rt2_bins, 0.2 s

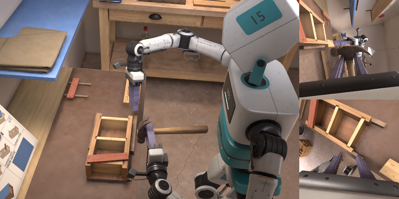R 507 -136 982, -4 36 -93, 35 -87 -35, 52. L 431 102 1085, 19 -98 0, 0 0 100, 31. Base. Camera 440 934 1974, 0 -75 -66, -100 -5 6

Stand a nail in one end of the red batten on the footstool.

0 134 114 125 159 122 150 151 128 128 128 128 128 128 252 128 128 128
